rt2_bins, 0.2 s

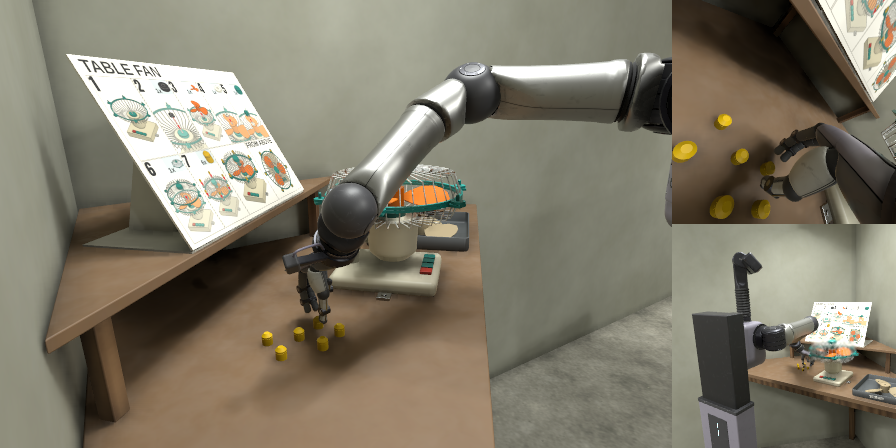R 567 -14 791, -1 0 -100, 71 -71 -1, 29, tips 13 18 105, 20 59 105, 5 60 105, -8 33 55. Base. Camera 349 541 1096, 30 -92 -27, -95 -30 -4

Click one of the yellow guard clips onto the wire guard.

0 128 128 123 128 128 128 184 128 132 127 128 125 127 128 125 127 128 128 128 128 128 128
